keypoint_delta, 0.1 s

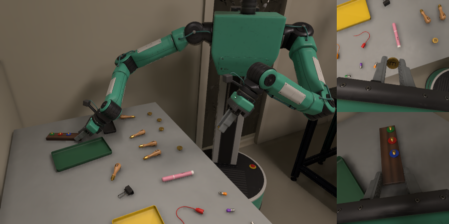R -408 624 937, -77 64 2, 2 -1 100, 43. L 182 433 702, -55 82 -15, 3 21 98, 24. Camera 642, 0 47 88, 100 0 0

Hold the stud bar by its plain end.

R500494500500499510500499490 L499500500499498490500502510
